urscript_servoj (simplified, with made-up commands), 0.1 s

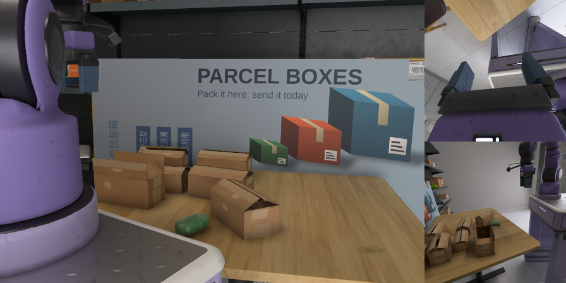R joints -42 12 2 134 -1 34 44, 524 207 1092, 0 0 -100, 0 -100 0, 94. Camera 29 -481 1135, 81 56 -19, 57 -82 0
servoj([-0.7323, 0.2025, 0.0281, 2.3394, -0.0092, 0.6000, 0.7671])
rq_move(0)

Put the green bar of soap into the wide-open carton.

servoj([-0.7301, 0.2221, 0.0060, 2.3590, -0.0474, 0.5353, 0.7847])
